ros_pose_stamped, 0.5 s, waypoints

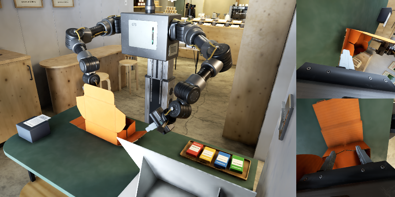R 522 -60 80, 0 1 -100, -100 0 0, 64. L 540 323 124, 0 -71 -70, 0 -70 71, 0. Base. Camera 1262 775 672, -77 -49 -42, -55 84 2
right_pose: {position: {x: 0.5217, y: -0.0599, z: 0.0802}, orientation: {x: -0.708, y: 0.706, z: 0.004, w: 0.001}}
right_gripper: {position: 0.0635}
left_pose: {position: {x: 0.5403, y: 0.3226, z: 0.1240}, orientation: {x: 0.923, y: -0.003, z: -0.001, w: 0.386}}
left_gripper: {position: 0.0000}
base: {forward: 0.0000, left: 0.0000, turn_left: 0.000}

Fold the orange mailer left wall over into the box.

right_pose: {position: {x: 0.5204, y: -0.0600, z: 0.0681}, orientation: {x: -0.708, y: 0.706, z: 0.002, w: 0.000}}
right_gripper: {position: 0.0640}
left_pose: {position: {x: 0.5427, y: 0.3483, z: 0.0806}, orientation: {x: 0.925, y: -0.004, z: -0.001, w: 0.380}}
left_gripper: {position: 0.0476}
